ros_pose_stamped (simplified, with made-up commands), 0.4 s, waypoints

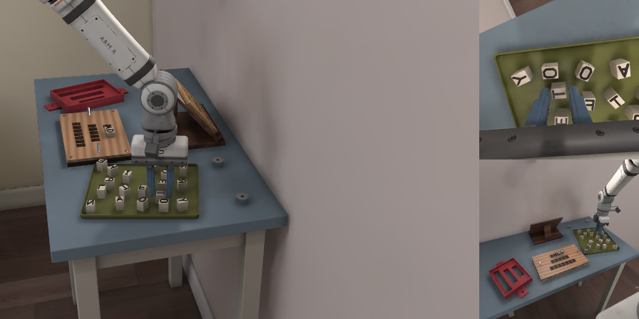R 568 -142 891, 0 0 -100, -96 26 0, 26. Base. Camera 368 -1226 1596, 28 82 -49, 95 -30 5
pose: {position: {x: 0.5682, y: -0.1420, z: 0.8910}, orientation: {x: 0.607, y: -0.795, z: -0.001, w: 0.001}}
gripper: {position: 0.0257}
base: {forward: 0.0000, left: 0.0000, turn_left: 0.000}

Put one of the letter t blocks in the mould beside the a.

pose: {position: {x: 0.5685, y: -0.1422, z: 0.8875}, orientation: {x: 0.607, y: -0.795, z: 0.000, w: 0.001}}
gripper: {position: 0.0117}
